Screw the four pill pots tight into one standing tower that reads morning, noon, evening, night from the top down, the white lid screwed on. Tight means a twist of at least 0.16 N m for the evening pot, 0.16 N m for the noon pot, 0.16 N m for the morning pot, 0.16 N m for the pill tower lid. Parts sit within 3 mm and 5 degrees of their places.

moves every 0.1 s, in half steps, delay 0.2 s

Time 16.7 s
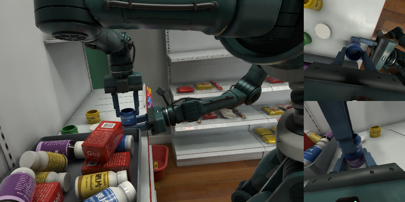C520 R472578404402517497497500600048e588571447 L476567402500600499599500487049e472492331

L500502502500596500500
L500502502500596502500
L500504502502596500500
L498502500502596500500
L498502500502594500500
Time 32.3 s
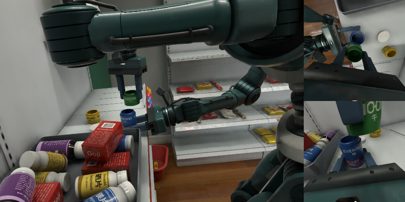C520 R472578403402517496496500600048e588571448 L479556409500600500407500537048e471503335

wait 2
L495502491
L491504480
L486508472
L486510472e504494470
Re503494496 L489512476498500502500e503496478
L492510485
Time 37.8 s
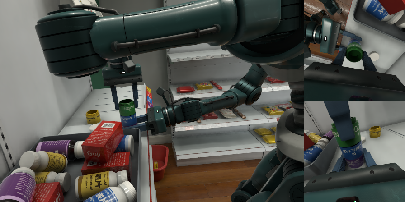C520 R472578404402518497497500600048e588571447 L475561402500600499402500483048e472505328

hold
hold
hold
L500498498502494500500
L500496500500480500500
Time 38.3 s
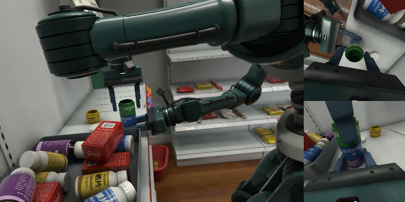C520 R472578403402518496496500600048e588571447 L475562402500600499402500482062e472505329

L500496500500458500500
L500498502500432500500
L500500500500414498500
L500500500500406498500
L500500500500406500500
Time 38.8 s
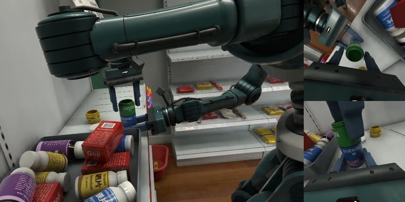C520 R472578403402518496496500600048e588571447 L475561402500600500420500440062e472506328

L500500500500406500500
L500500500500406498500
L500500500500406498500
L500500500500404500500
L500500500498404500500
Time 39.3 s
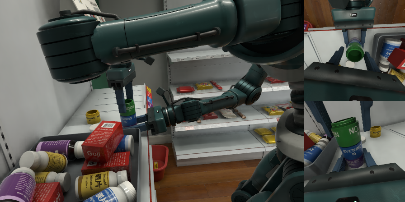C520 R472578403402518497496500600048e588571447 L475561402500600500503500400062e472507328

L500500500498404498500
L500500500500406498500
L500500500500406500500
L500500500500406500500
L500500500500404500500
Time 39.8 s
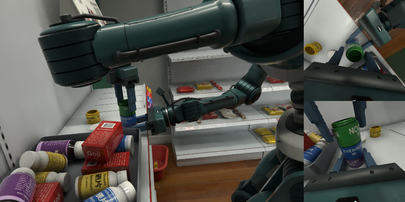C520 R472578403402518497496500600048e588571447 L475561402501600500573499432062e472509328

L500500500500406500500
L500500500500406500500
L502500500500406500500
L500500500500404498500
L500500500500404498500
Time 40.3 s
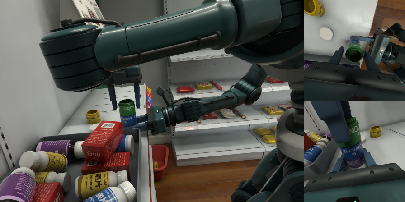C520 R472578403402518497496500600048e588571447 L475561402500600500598500521062e473510328

L500500500498406498500
L500500500498406500500
L500500500500406500500
L500500500500406500500
L500500500500404500500
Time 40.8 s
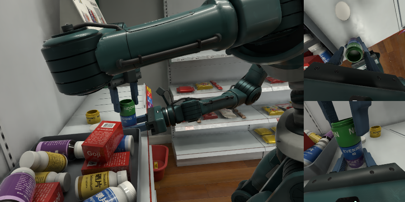C520 R472578403402518496496500600048e588571447 L475561402500600500555500584062e473512328

L500500500500406498500
L500500500500414498479
L500500500498448500500
L500502500498482500500
hold
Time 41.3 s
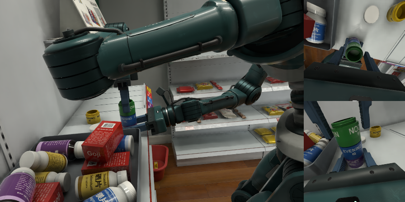C520 R472578403402518497496500600048e588571447 L475561402500600500484500599052e473513328

hold
hold
L500500502500508500492
L500502502502534500500
L500502502502562500500
L500502500502584500500
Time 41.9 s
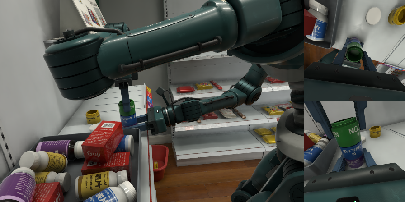C520 R472578404402518497497500600048e588571447 L475561402500600500492500600048e473513328

L500500502502592500500
L500500502502594502500
L500500502502594502500
L500500502502596500500
L500500502502596500500
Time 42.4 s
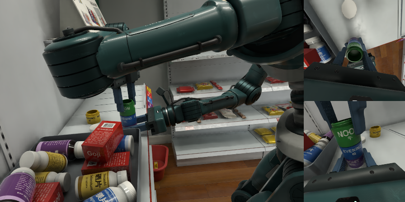C520 R472578404402517497497500600048e588571447 L475561402500600500568500574048e473513328

L500500502502594500500
L500500502502594500500
L500502500502594502500
L500502502502596502500
L500500502502596502500
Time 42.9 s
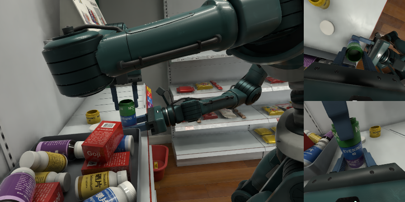C520 R472578404402517497497500600048e588571447 L475561402501600500600499496048e473512328

L500500502502594500500
L500502502502594500500
L500502502502594502500
L500502502504596503500
L500500502504596501500
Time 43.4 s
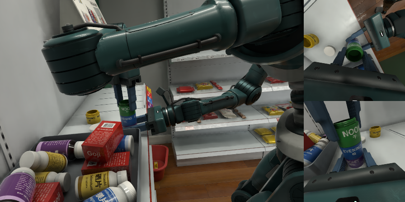C520 R472578404402517497497500600048e588571447 L475561402500600499554499416048e473512329

L500500502502594500500
L500500502502588500500
L500500502504578501500
L500502502504566501500
L500502502502554500500
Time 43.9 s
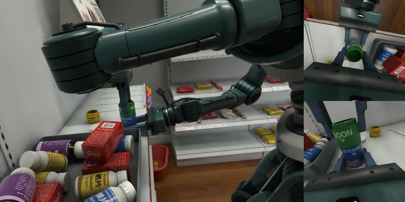C520 R472578404402518497497499600048e588571447 L475561402500600499479499402048e473511329

L500502502502542500500
L500502502502530500500
hold
hold
L502502500502506500515
